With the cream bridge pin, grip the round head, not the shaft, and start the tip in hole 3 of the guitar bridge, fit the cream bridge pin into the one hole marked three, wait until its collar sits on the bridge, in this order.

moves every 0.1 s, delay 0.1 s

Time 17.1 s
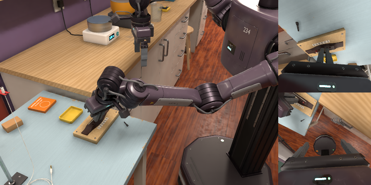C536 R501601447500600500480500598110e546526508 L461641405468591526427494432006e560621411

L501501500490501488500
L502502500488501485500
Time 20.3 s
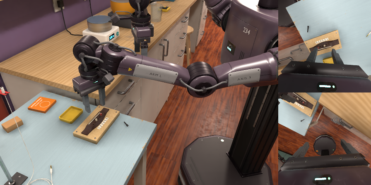C536 R501601447500600500480500598110e546526508 L462625405500600500426500433063e549596404

L502492500
hold
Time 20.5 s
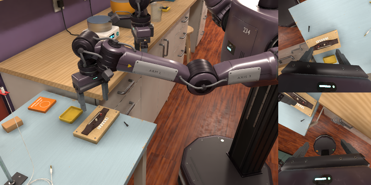C536 R501601447500600500480500598110e546526508 L462624405500600500426500433080e548595404

hold
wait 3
L503500500
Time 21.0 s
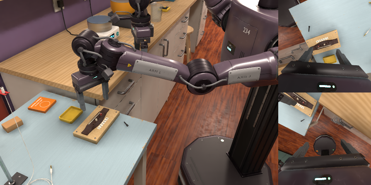C536 R500601447500600500480500598110e546526508 L462623405500600500426500433080e548595404

hold
hold
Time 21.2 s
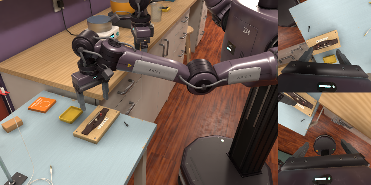C536 R500601447500600500480500598110e546526508 L462623405500600500426500433080e548595404

hold
hold
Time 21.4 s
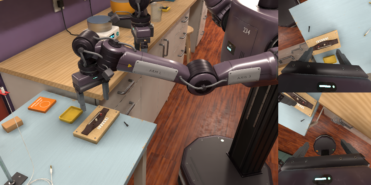C536 R500601447500600500480500598110e546526508 L462624405500600500426500433080e549595404

hold
hold
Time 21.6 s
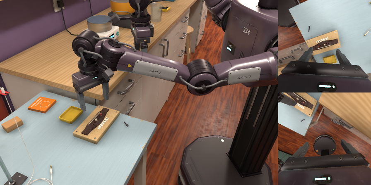C536 R500601447500600500480500598110e546526508 L462624405500600500426500433080e548595404

hold
hold
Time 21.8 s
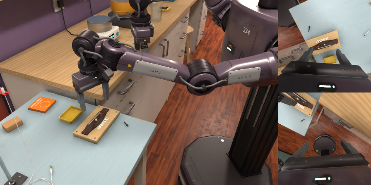C536 R500601447500600500480500598110e546526508 L462624405500600500426500433080e548595404

hold
hold
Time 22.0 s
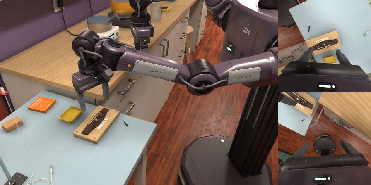C536 R500601447500600500480500598110e546526508 L462624405500600500426500433080e548595404

hold
hold
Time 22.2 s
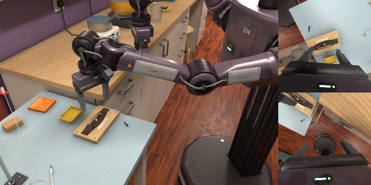C536 R500601447500600500480500598110e546526508 L462624405500600500426500433080e548595404

hold
hold
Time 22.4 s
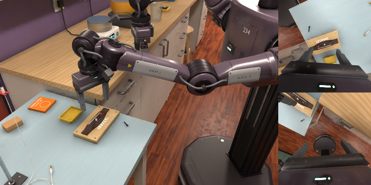C536 R500601447500600500480500598110e546526508 L462624405500600500426500433080e548595404

hold
hold
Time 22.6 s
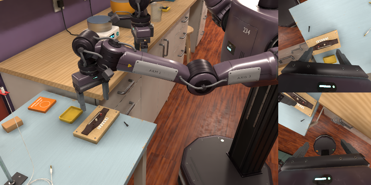C536 R500601447500600500480500598110e546526508 L462624405500600500426500433080e548595404

done
